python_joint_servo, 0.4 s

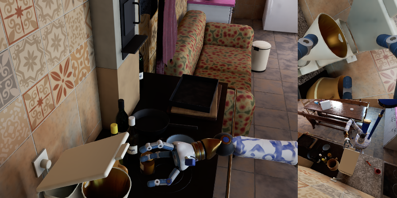R joints -65 -60 -70 117 12 23 -8, 512 -138 403, 87 48 -12, 47 -73 50, 103, tips 0 -60 147, 51 30 147, -51 30 147. Torso joints 529. Camera 323 505 1074, 23 -81 -54, -96 -27 0
arm.servo_j([-1.128, -1.040, -1.217, 2.040, 0.211, 0.395, -0.133])
arm.gripper.move(0.103)
arm.move_thumb(0.000, -0.060, 0.147)
arm.move_index(0.051, 0.030, 0.147)
arm.move_middle(-0.051, 0.030, 0.147)
torso.move(0.529)

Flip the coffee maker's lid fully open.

arm.servo_j([-1.336, -1.010, -1.323, 1.873, 0.202, 0.388, -0.143])
arm.gripper.move(0.104)
arm.move_index(0.052, 0.030, 0.147)
arm.move_middle(-0.052, 0.030, 0.147)
